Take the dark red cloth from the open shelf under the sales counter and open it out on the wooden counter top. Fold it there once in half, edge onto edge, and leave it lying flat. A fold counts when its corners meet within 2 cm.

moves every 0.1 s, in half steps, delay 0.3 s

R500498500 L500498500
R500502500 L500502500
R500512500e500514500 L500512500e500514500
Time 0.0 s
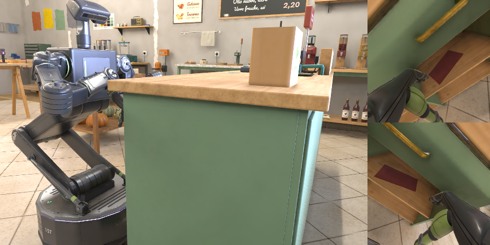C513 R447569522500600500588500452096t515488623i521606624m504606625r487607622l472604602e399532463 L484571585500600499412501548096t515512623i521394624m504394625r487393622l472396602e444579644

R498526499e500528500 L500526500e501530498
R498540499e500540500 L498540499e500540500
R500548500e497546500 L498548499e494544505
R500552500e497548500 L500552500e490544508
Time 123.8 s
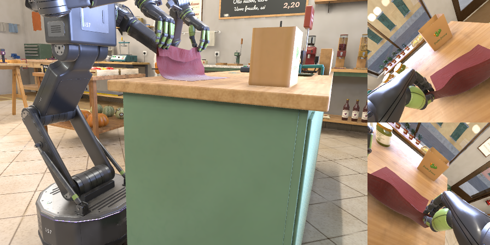C513 R483488494501600499585499447000t516540624i522554626m504552625r487547622l472549610e402459462 L515486543502600499414502552000t515461624i521446626m504447624r487452622l472450610e478489612

L496498502
hold
hold
R514512488500502500500 L520512489500502500500
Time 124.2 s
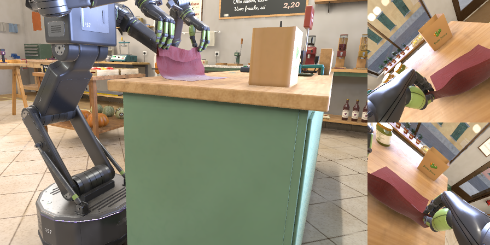C513 R483489494501600499585499447000t516540624i522554626m504552625r487547622l472549610e402459462 L515486543501600500414501552000t515461624i521446626m504447624r487452622l472450610e478489612

R529528476 L540528477500504500500
R536536474501502498500 L547536474
R534536475501502498500 L543536477
R532536479 L537536479
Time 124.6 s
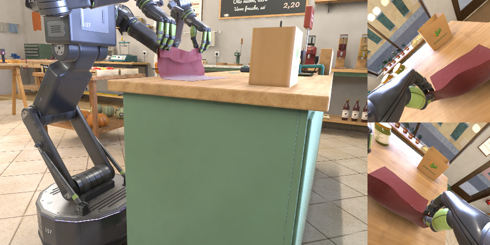C513 R484489493501600499585499447000t516540624i522554626m504552625r487547622l472549610e402459462 L516487542501600500415501552000t515461624i521446626m504447624r487452622l472450610e478489612

R528534481 L530536482
R520536485 L521538488
R512538494 L512538494
R504536501 L503536500
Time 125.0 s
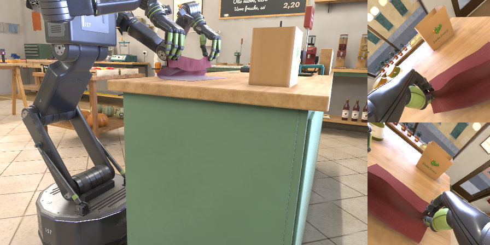C513 R493499487501600500584499446000t516540624i522554626m504552625r487547622l472549610e404463464 L527496536501600500415501553000t515461624i521446626m504447624r487452622l472450610e478488609

R499534502 L498534503
R496530502 L495532504
R494526501 L495528504
R494518501e496504499 L496516502
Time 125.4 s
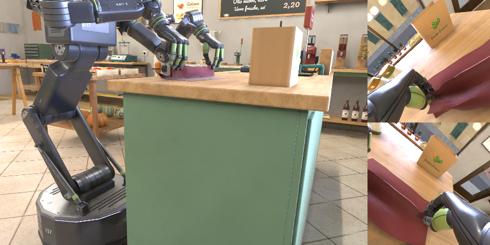C513 R495507485501600499584499446000t516540624i522554626m504552625r487547622l472549610e405466466 L530505534501600500415501553000t515461624i521446626m504447624r487452622l472450610e476490609

Re498498499
R499496502
hold
hold
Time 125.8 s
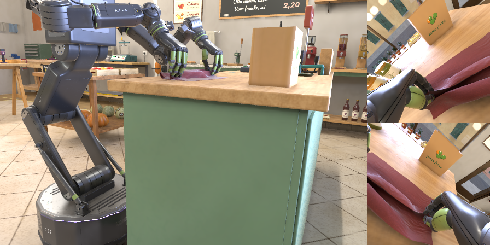C513 R495512485501600499584499446000t516540624i522554625m504551624r487547622l472549610e404469466 L529510535501600499415501553000t515461624i521446626m504447624r487452622l472450610e474493610

hold
R492472504 L494470505
R484446509 L487446508
R479434510 L482434512
R475438512 L479438512e516478501
R472440515 L476438513
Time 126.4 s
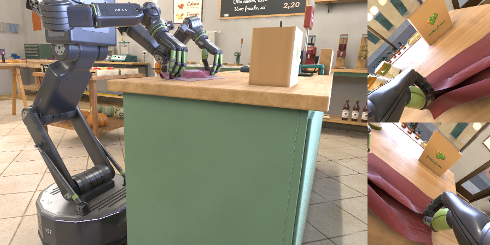C513 R494510486501600499584499446000t516540624i522554625m504551624r487547622l472549610e404468466 L529508535501600499415501553000t515461624i521446626m504447624r487452622l472450610e474493610

R470444515 L471442517
R466448518 L467446519
R462454520e494476491 L463454521
R458476522 L458476522
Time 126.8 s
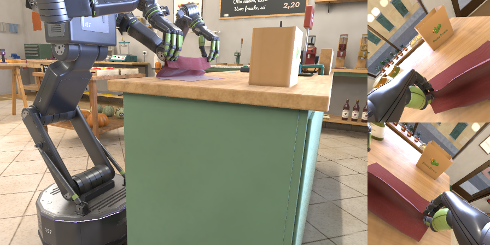C513 R490497488501600499584498446000t516540624i522554625m504551624r487547622l472549610e403463463 L525495537502600499415502553000t515461624i521446626m504447624r487452622l472450610e477489610

R457500523499500502500 L457500523
R460520523 L461518521
R467528519 L467526519
R472534515 L471534517
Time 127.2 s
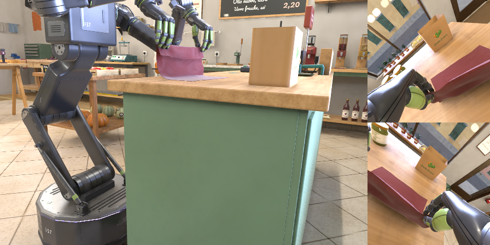C513 R482488492502600500584498446000t516540624i522554625m504551624r487547622l472549610e400459461 L517486542502600499415502553000t515461624i521446626m504447624r487452622l472450610e478488612

R478532511 L476534513
R487520508 L485520507
R495506504
hold
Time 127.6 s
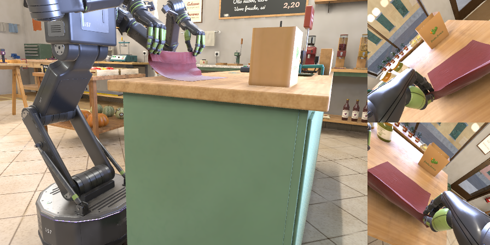C513 R475494496501600499584499446000t516540624i522554625m504552624r487547622l472549610e397463460 L510492545502600499415502553000t515461624i521446626m504447624r487452622l472450610e475494616

hold
L499498502
hold
hold
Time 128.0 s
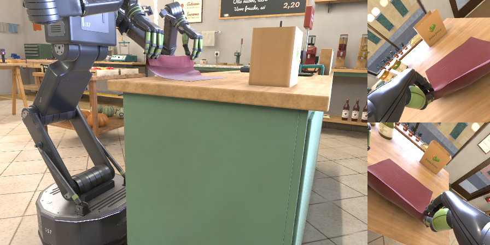C513 R473497497501600499584499446000t516540624i522554625m504552624r487547622l472549610e396464460 L508495546501600500415501553000t515461624i521446626m504447624r487452622l472450610e473496618

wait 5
R512500489496500492500 L507500493496500492500
R529504476490498483500 L518504485489498485500
R536508474488498479500 L524508483487498481500
R534508475488498479500 L527510482488498479500
R535512478487500476500e493510500 L530512482487500476500
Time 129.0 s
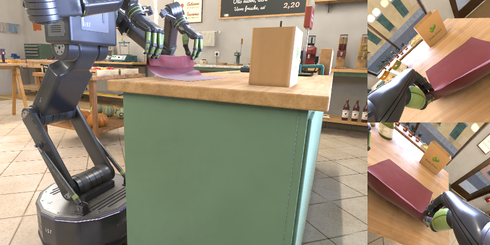C513 R475497496503600498584497446000t516540624i522554625m504552624r487547622l472549610e396464460 L509495546503600498415504553000t515461624i521446626m504447624r487452622l472450610e473496618

R533514481487500476500 L531514483486500478500
R530516485489500480500 L529518486488500482500
R528520485492500487500 L526520487492500487500
R525522488 L524522487496500492500
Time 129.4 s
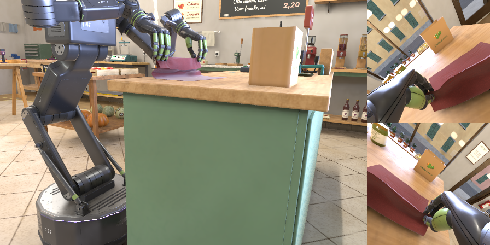C513 R483500490518598489583479449000t516540624i522554625m504552625r487547622l472549610e394467460 L516497541518598489417521551000t515460624i521446626m504447624r487452622l472450610e471499621

R522522489 L521524488498500499500
R519522491504502505500 L519524491503500507500
R516522491508500513500 L516522491508500513500
R515518493513500519500 L513520495513500519500
